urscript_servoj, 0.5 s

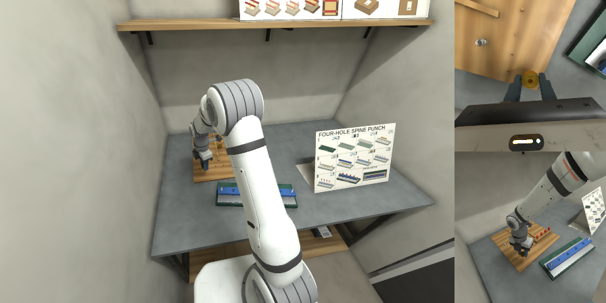R joints -16 34 101 0 45 -97, 585 152 83, 1 0 -100, -92 -40 -1, 31. Torso joints 434. Base. Camera 6 136 692, 73 -13 -67, -17 -98 0
servoj([-0.2815, 0.5854, 1.7562, -0.0009, 0.7923, -1.6977])
rq_move(183)
set_torso([0.434])
set_base([0.000, 0.000, 0.0000])

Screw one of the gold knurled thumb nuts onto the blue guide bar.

servoj([-0.2520, 0.2821, 2.1511, -0.0100, 0.7077, -2.2849])
rq_move(209)
set_base([0.000, 0.000, 0.0001])
